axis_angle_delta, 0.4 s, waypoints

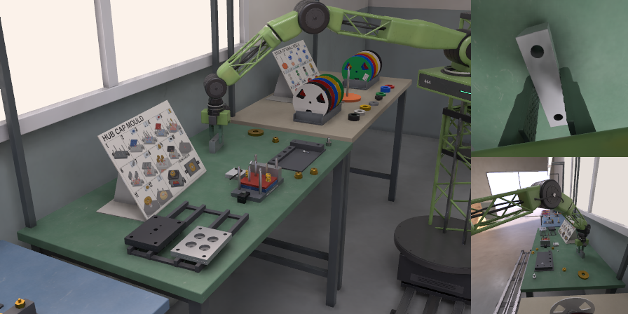R 1072 -318 27, 1 0 -100, -73 68 -1, 26. Base. Camera 1906 1583 788, -40 -84 -37, -90 44 -2

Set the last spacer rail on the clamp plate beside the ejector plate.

position: 0.1 0.5 1.5; rotation: -0.18 0.17 0.97 2.0; gripper: 1.3
base: 0.0 0.0 0.0
